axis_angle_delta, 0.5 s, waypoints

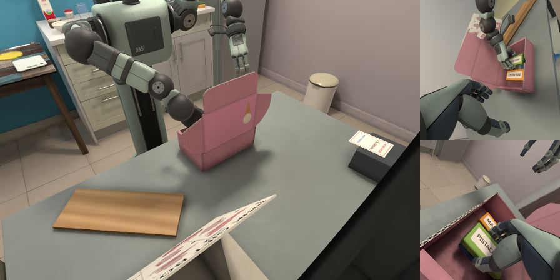R 572 -35 864, -1 0 -100, 3 100 0, 46, tips 13 10 105, 18 69 105, 4 70 105, -11 70 102. L 495 161 1020, 12 14 -98, -80 60 -1, 60, tips 12 -3 104, 18 -76 105, 4 -76 105, -11 -76 102. Base. Camera 1056 -390 1379, -61 45 -65, 61 79 -3

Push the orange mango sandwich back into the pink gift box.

right position: 0.0 0.0 -1.5; rotation: 0.04 -0.98 -0.21 0.1; gripper: 3.3; thumb: 0.0 0.1 0.0; index: 0.0 0.0 0.0; middle: 0.0 0.0 0.0; ring: 0.0 0.0 0.0
left position: 0.0 0.0 0.0; gripper: 6.0; thumb: 0.0 0.0 0.0; index: 0.0 0.0 0.0; middle: 0.0 0.0 0.0; ring: 0.0 0.0 0.0
base: 0.0 0.0 0.0
